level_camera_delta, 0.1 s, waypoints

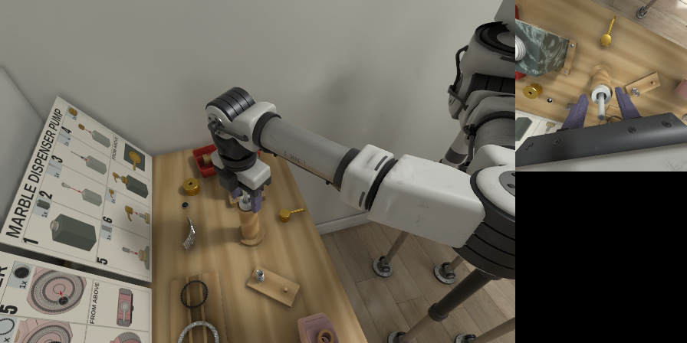R -54 496 376, 1 100 0, 75 0 -66, 50. Base. Camera 644, -4 74 68, 100 6 0

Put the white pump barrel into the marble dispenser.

R500503500 B500500500
